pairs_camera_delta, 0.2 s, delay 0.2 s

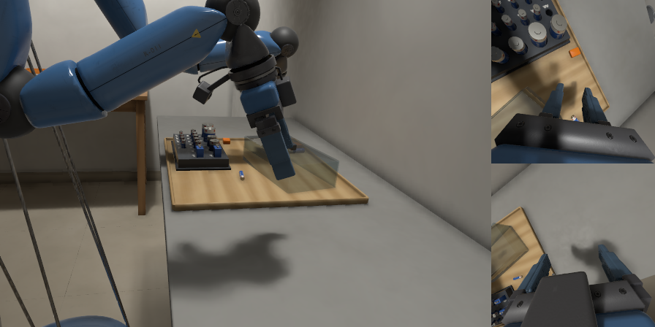R 59 -13 620, 35 86 38, -8 43 -90, 94. L 33 -140 1112, -27 70 66, 48 -50 72, 37. Base. Camera 1121, 7 -94 -32

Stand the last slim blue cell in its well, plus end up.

R: position x=+0 y=+0 z=+0 | L: position x=+67 y=+18 z=+17 rotation rx=-9.2 ry=-19.6 rz=-25.2 | base forward=+0 left=+0 turn_left=+0.0
